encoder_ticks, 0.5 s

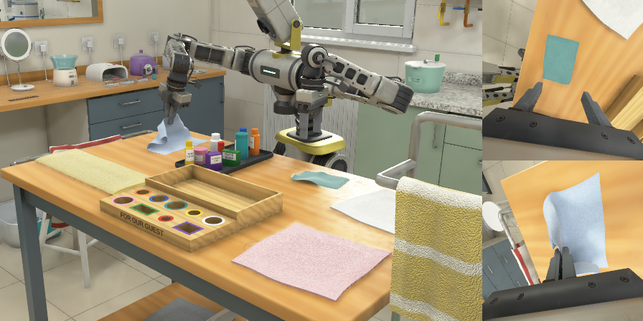R joints 104 17 -100 89 -86 98 -128, 467 -82 86, 9 -28 -96, -29 91 -29, 2. L joints -65 82 92 115 99 -115 -45, 282 451 146, 0 0 -100, 90 44 0, 75. Torso joints 333. Base. Camera 1258 1648 553, -50 -81 -31, -85 53 1
3237,2238,912,3057,1064,3164,591,2,1308,2982,3092,3361,3174,739,1539,75,333,0,0,2048

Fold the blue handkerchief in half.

3237,2237,912,3057,1064,3165,591,5,1308,2982,3092,3361,3174,740,1539,75,333,0,0,2048
